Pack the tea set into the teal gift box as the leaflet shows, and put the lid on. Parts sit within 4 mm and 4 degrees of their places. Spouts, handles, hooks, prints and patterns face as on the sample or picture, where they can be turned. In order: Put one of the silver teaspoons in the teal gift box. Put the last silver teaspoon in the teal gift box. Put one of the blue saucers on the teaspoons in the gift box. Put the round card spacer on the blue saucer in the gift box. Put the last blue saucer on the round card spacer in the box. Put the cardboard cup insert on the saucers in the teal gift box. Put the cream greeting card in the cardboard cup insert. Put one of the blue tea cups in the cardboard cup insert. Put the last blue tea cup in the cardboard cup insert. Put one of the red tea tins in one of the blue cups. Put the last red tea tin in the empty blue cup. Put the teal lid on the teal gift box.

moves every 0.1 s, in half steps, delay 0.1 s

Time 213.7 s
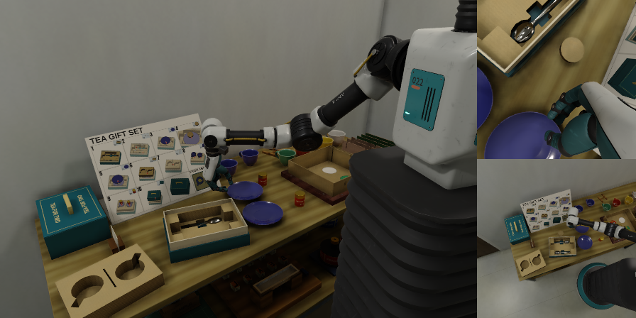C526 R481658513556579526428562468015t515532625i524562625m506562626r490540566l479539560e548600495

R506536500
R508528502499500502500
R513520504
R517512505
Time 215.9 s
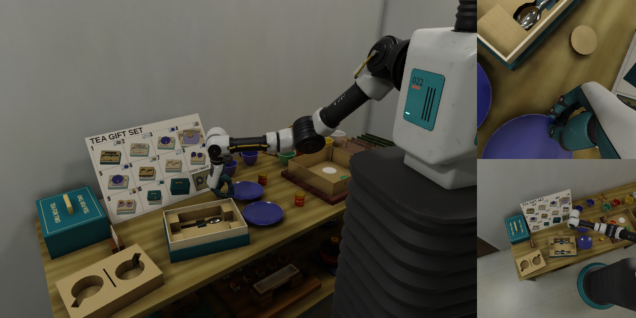C526 R484667514556579525428561467000t515541623i524554625m506555625r490540562l479540556e550602494

Rr500500497l500500498
hold
Rr500501497l500500498
R502494499
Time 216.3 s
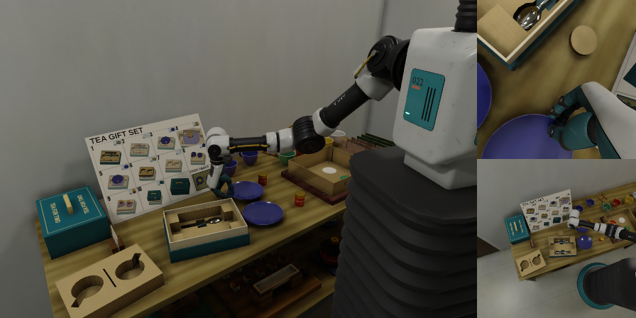C526 R484667514556579525428561467000t515541624i524555625m506555625r490540559l479540553e550602494

R504482499
R506468500r499501499l500501499
R508454502
R510444503
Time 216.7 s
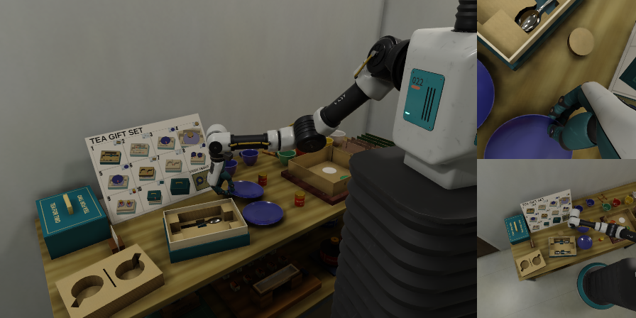C526 R484663514556579525428561467000t515541624i524554625m506555624r490541557l479540552e551602496

R512430503r500501499l500501499
R510418503500502500500
R492402506t503522490m500492497r500501499
R474394503501504498500
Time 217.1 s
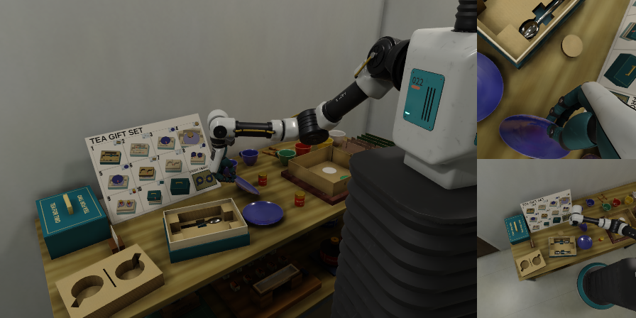C526 R486649515555579525427561468000t515540624i524553625m506553623r490542556l478542551e554599503

R450398486501506498500
R437414465
R431438436500504500500
R432456418500504500500
